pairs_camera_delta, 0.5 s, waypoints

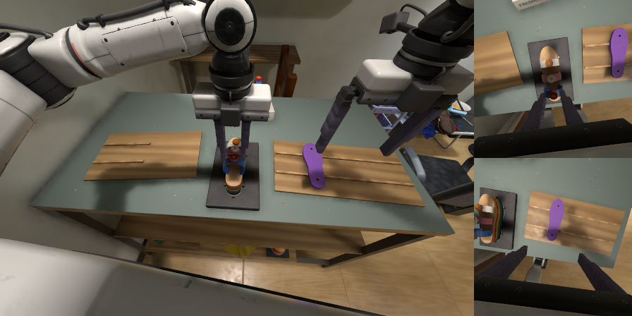R 248 -23 367, 0 62 79, 100 4 -3, 128. L -9 -12 416, 0 62 78, 100 5 -3, 36. Base. Head 10 52. Camera 469, 0 -62 -78

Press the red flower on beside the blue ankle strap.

R: position x=+0 y=+0 z=+0 | L: position x=-84 y=-36 z=-9 rotation rx=+0.1 ry=+0.0 rz=+0.0 grip=+92 | base forward=+0 left=+0 turn_left=+0.0 | head pan=-0.1 tilt=+0.0
